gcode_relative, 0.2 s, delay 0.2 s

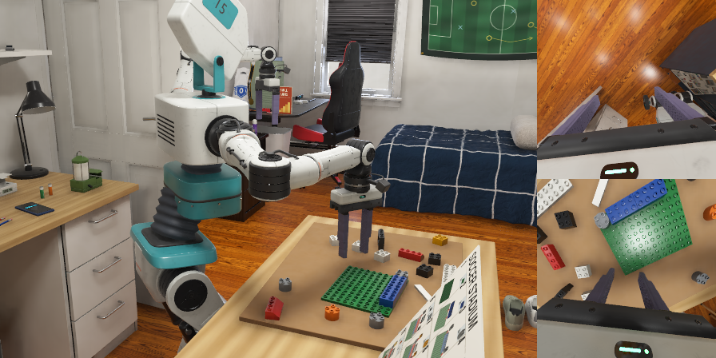R 279 -467 72, 0 -1 -100, -100 1 0, 56. L 477 402 267, 0 0 -100, 0 -100 0, 128. Base. Camera -487 -1432 610, 45 85 -28, 88 -47 1

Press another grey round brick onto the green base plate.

T1 G91 G1 X-0.6 Y0.6 Z-0.1 A-0.1 B-0.2 C0.4 S58.6
